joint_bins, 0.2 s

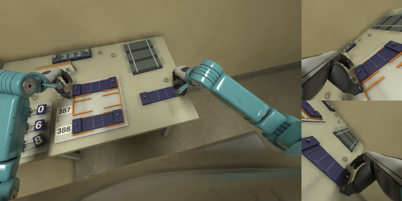R joints 16 37 -29 125 11 -83 39, 438 -228 48, 0 -7 -100, 100 3 0, 69, tips 15 5 124, 21 88 125, 4 89 125. L joints 25 25 -16 107 21 -78 24, 531 236 69, 2 -10 -100, -100 0 -2, 67, tips 15 -5 124, 21 -87 126, 4 -87 125. Torso joints 300. Base. Camera 134 -17 556, 46 -12 -88, -25 -97 0

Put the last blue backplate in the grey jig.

127 128 128 127 127 129 128 183 128 128 128 128 128 128 128 128 128 113 145 138 158 135 114 132 177 128 128 128 128 128 128 128 128 128 128 128 128 128
